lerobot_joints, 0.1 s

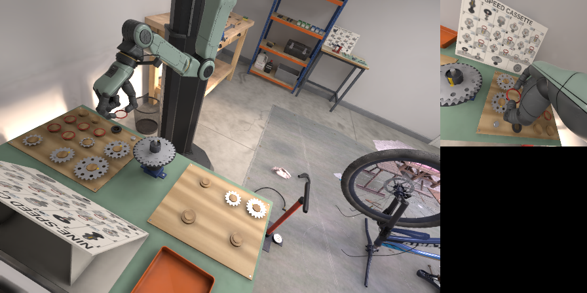R joints 70 -1 123 12 -88 1, 301 -394 156, 15 12 -98, 44 -90 -4, 19, tips 22 30 128, 23 83 131, 8 52 82, -13 50 73. Torso joints 754. Base. Camera 900 -448 637, -56 48 -68, 43 87 26
{"j1.pos": 69.8, "j2.pos": -1.3, "j3.pos": 123.1, "j4.pos": 11.6, "j5.pos": -87.5, "j6.pos": 1.2, "grip.pos": 16, "thumb_x.pos": 22.5, "thumb_y.pos": 29.7, "thumb_z.pos": 128.4, "index_x.pos": 22.6, "index_y.pos": 83.0, "index_z.pos": 130.7, "middle_x.pos": 8.0, "middle_y.pos": 52.4, "middle_z.pos": 81.8, "ring_x.pos": -13.4, "ring_y.pos": 49.7, "ring_z.pos": 72.6, "t1.pos": 754.5, "forward.pos": 0.0, "left.pos": 0.0, "turn_left.pos": 0.0}

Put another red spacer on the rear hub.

{"j1.pos": 62.2, "j2.pos": -0.2, "j3.pos": 124.7, "j4.pos": 7.7, "j5.pos": -90.2, "j6.pos": 7.8, "grip.pos": 14, "thumb_x.pos": 22.4, "thumb_y.pos": 31.5, "thumb_z.pos": 127.6, "index_x.pos": 23.4, "index_y.pos": 80.8, "index_z.pos": 130.1, "middle_x.pos": 8.0, "middle_y.pos": 52.0, "middle_z.pos": 82.2, "ring_x.pos": -13.4, "ring_y.pos": 49.3, "ring_z.pos": 73.3, "t1.pos": 754.5, "forward.pos": 0.1, "left.pos": 0.0, "turn_left.pos": 0.0}
